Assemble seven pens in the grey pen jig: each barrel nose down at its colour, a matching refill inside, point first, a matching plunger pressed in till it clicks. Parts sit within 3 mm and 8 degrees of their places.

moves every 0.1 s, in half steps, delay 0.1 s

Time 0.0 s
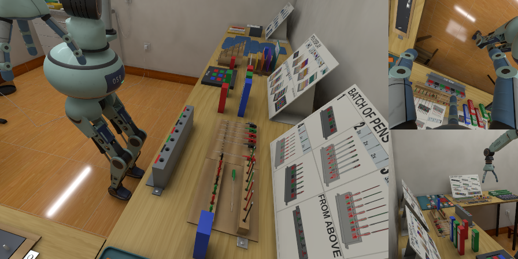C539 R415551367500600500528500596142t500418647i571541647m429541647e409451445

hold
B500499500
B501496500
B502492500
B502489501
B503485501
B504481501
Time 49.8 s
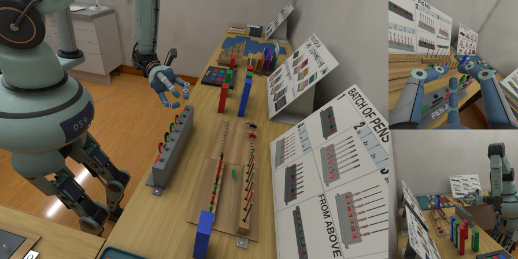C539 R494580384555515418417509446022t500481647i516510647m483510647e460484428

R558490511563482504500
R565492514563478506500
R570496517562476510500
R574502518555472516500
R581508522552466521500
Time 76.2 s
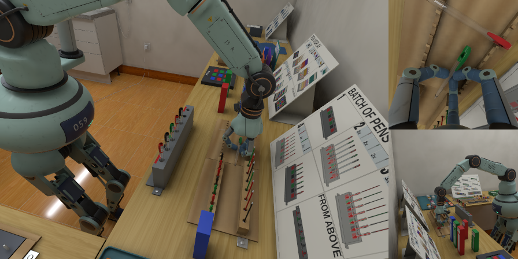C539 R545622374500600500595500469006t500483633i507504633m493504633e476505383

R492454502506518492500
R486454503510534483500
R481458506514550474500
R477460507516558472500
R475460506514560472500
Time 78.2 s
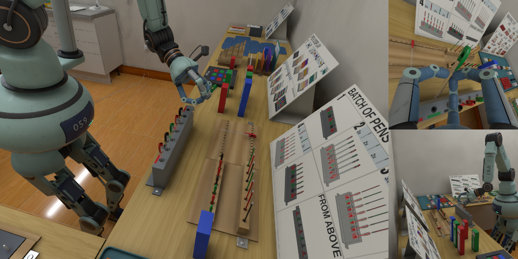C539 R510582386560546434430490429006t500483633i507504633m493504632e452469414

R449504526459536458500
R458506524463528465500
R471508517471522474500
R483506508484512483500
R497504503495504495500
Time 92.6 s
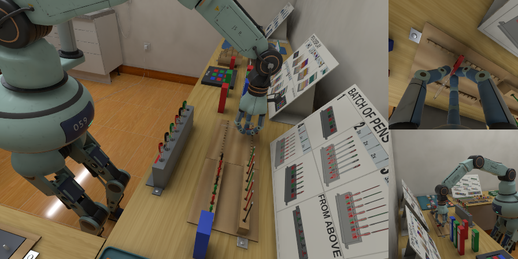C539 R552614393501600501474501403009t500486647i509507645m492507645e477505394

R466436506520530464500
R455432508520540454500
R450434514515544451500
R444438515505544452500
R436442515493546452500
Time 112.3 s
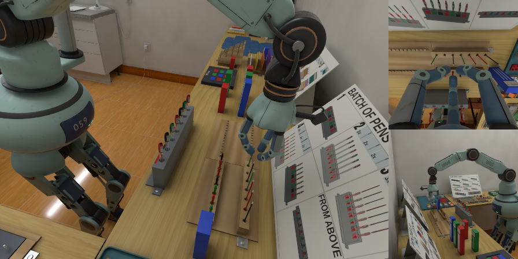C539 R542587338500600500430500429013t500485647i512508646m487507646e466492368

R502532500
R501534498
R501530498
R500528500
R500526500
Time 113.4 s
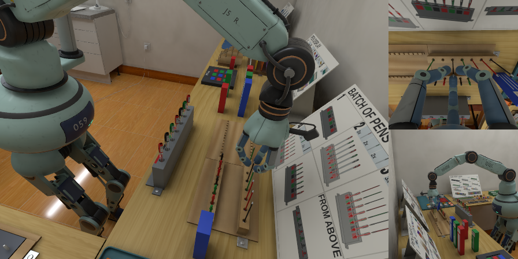C539 R543597338500600500430500429010t500487647i512507646m488507647e469498367

Rt500505500i496498500m504497500
Rt500505500i496498500m504497500
Rt500505500i496497500m504497500
Rt500501500i500499500m501500500
Rt500502498i497498498m504498498
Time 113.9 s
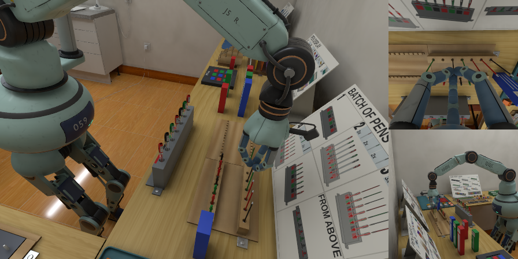C539 R543597338500600500430500429000t500493647i508505647m492504648e469497367

hold
hold
hold
R500476500
R496452501
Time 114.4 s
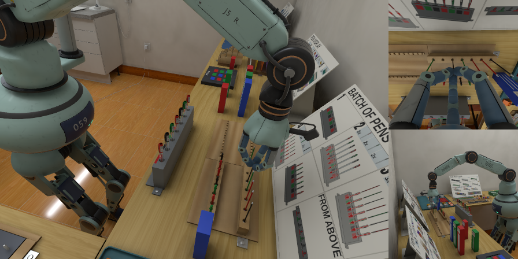C539 R542597338500600500430500429000t500493646i508505647m493504647e469498367

R484436504
R469432509
R450428514
R432430518
R423430522
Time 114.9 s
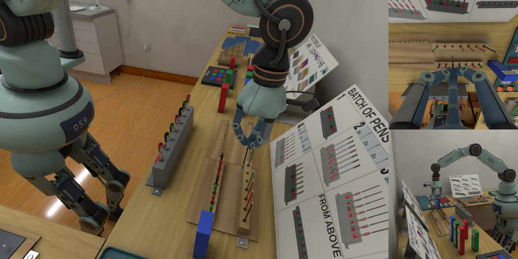C539 R534579340501600500430500429000t500493646i508505647m493504647e461483369

R419432523
R413440524
R411450525
R411460525
R417472521
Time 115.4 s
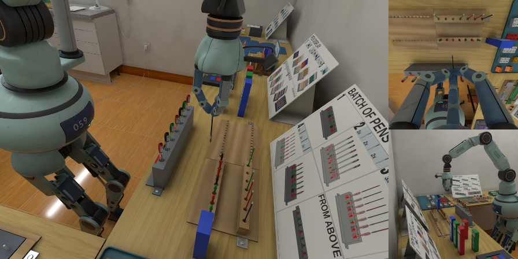C539 R511563347501600500430500429000t500493646i508504647m493504647e441461377

R415482522
R417490523
R427496521
R441500518
R467502510
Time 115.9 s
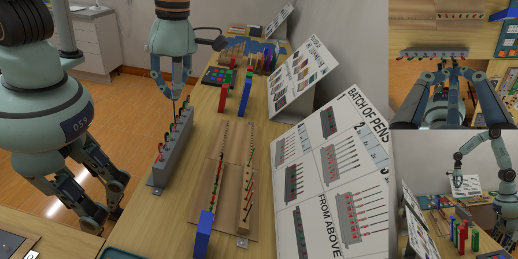C539 R490559353501600500430500429000t500493646i508504647m493504647e423450383

hold
hold
hold
hold
hold
hold
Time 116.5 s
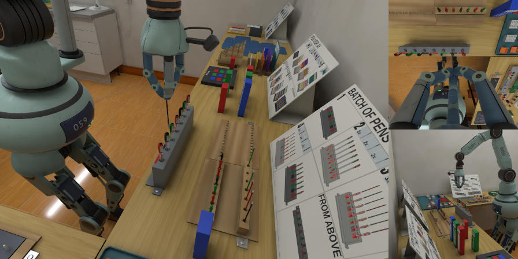C539 R487559353500600500430500429000t500493646i508504647m493504647e421449384

R496506499
R494514499
R494516499
R498514499
R500512500
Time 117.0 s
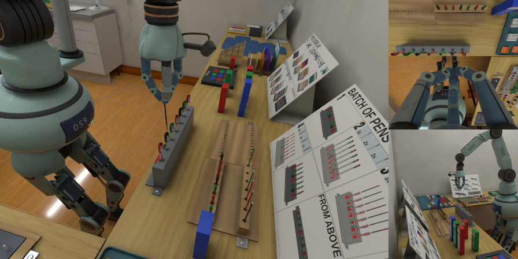C539 R486562353500600500430500429000t500493646i508504647m493504647e421449384

R500512500
hold
hold
hold
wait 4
R502522501
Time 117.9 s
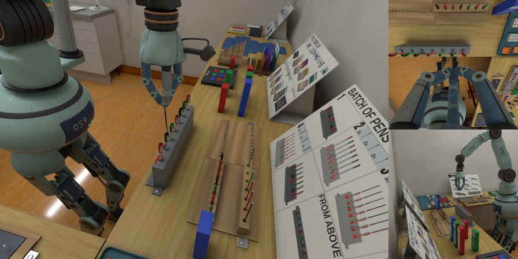C539 R486564353500600500430500429000t500493646i508504647m493504647e422450384

R502544501
R504556501
R504560501
R504562501
R502558501
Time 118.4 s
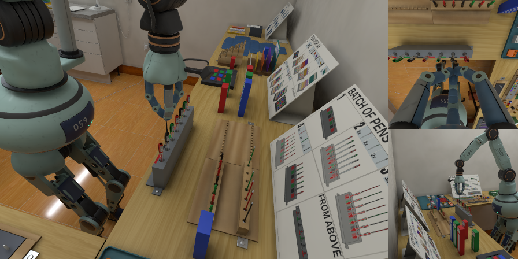C539 R487575353500600500430500429000t500493646i508504647m493504647e429453381

R502544501
R500532502t500501500i497500499m503499498
R500516500i499500500m501500500
Rt500499500i501501500m499501500
R500500500t500497500i503501500m497502500
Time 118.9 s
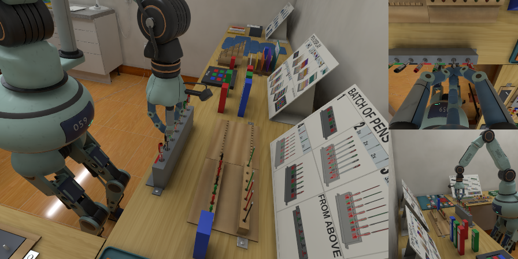C539 R487586354500600500430500429000t500493647i508505647m493504647e435457378

Rt500495500i505502500m495503500
Rt500494500i505503500m494503500
Ri503502500m496502500
hold
hold
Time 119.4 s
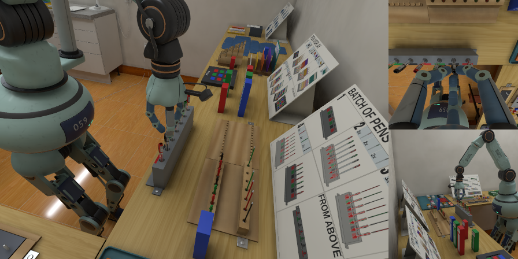C539 R487586354500600500430500429012t500487647i513507647m487507647e435457378

hold
R510480500m501500500
R524462498500500498500
R555470499500500500500
R586490498
R602500497503498503500
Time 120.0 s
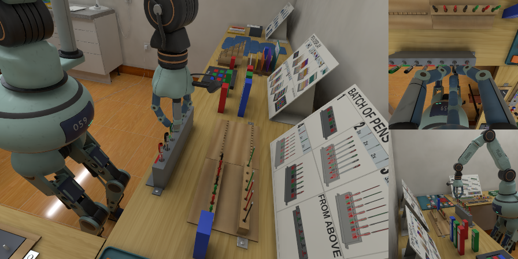C539 R493581354500600500430500429013t500486647i513508647m488507647e436457379

R602500497
R600498497
R600498497
R602498497
R600500497
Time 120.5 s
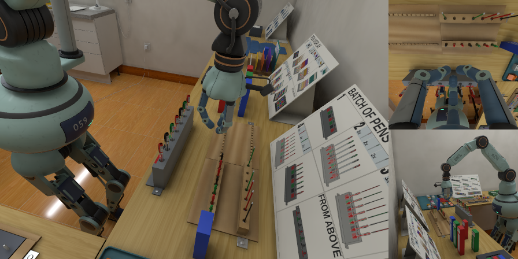C539 R521580353498600501430500428013t500486647i513508647m488507647e452471376

R596506498497500497500
R588516498497502497500
R559530499
R529538499
R510526500
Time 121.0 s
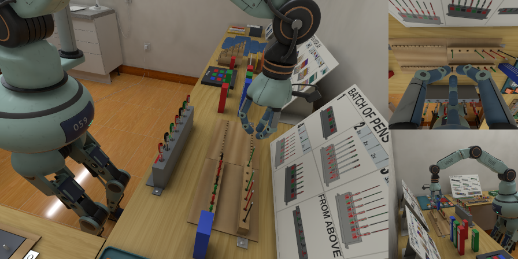C539 R545584352499600500430499429013t500486647i513508647m488507647e467489375

hold
hold
R500500500
hold
hold
hold
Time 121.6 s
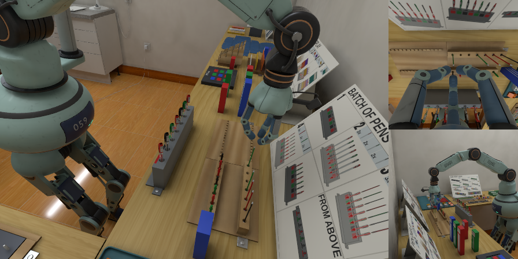C539 R546587352500600500430500429013t500486647i513508647m488507647e468492374

R500514500
R502530500
R502536500
R502532500
R500528500
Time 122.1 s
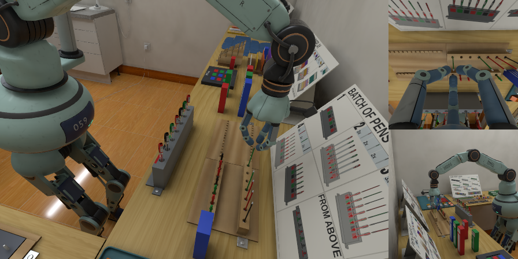C539 R546593352499600500430500429013t500486647i513508647m488507647e470494374

R500524500
R500516500
hold
hold
Rt500505500i495497500m505497500
hold
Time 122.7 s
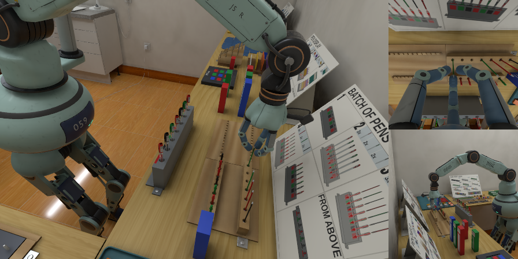C539 R546598352500600500430500429013t500486647i513508647m488507647e471497374

Rt500505500m505497500
Rt500505500i495497500m506497500
Rt500505500i495497500
Rt500501499i498499498m503498498
Rt500502498i497498497m503498497
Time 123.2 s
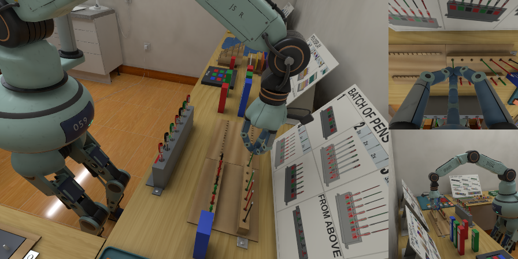C539 R546597352500600500430500429000t500492647i508505648m493504648e471497374

hold
hold
R500476500
R496450501
R484436504
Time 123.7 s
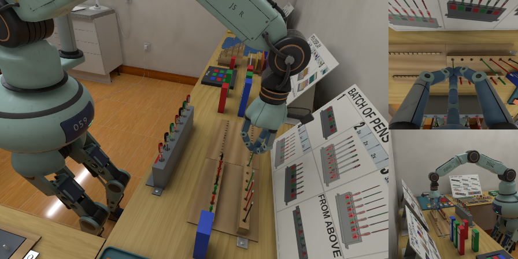C539 R546596352500600500430500429000t500492646i508504647m494504647e470496374

R468432505
R447430510
R429428514
R420430517
R416432518
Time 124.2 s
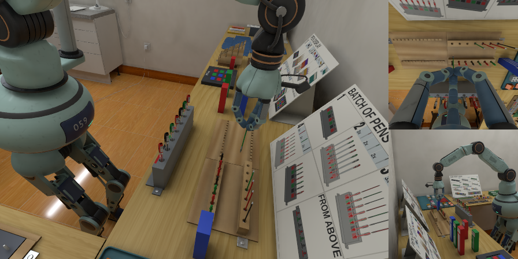C539 R536577354500600500430500429000t500492646i508504646m494504647e459478377

R412440518
R410450519
R410462519
R414474518
R414482518
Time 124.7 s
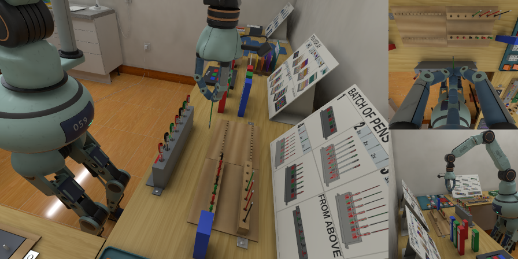C539 R512562359501600500430500429000t500492646i508504646m494504647e438458382

R415490516
R424496516
R439500512
R467502508
R490502502
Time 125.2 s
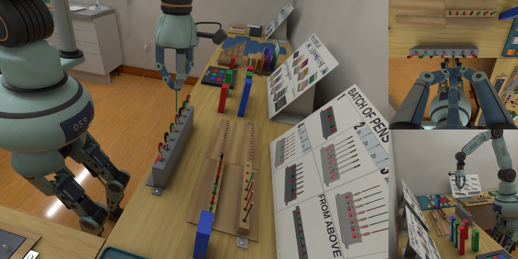C539 R491559364500600500430500429000t500492646i508504646m494504647e421449387

hold
hold
hold
hold
hold
R502508500
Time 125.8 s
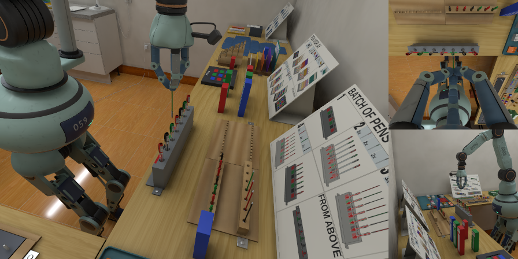C539 R489559364500600500430500429000t500492646i508504646m494504647e420449387

R502514500
R502516500
R500514500
R500514500
R500512500
